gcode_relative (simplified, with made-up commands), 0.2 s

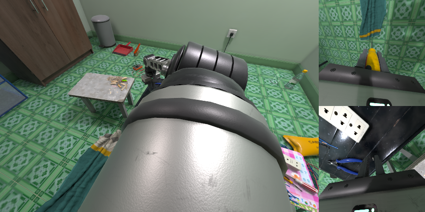R 306 -653 319, 0 0 -100, 63 78 0, 17. L 404 218 529, 28 -4 -96, -92 28 -28, 27. Base. Head -72 50. Camera 64 -73 890, 20 -61 -77, -95 -31 0

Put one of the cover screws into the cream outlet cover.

T1 G91 G1 X1.7 Y-1.5 Z-14.5
T2 G91 G1 X0.0 Y0.0 Z0.0 A0.0 B0.0 C0.0 S0.1
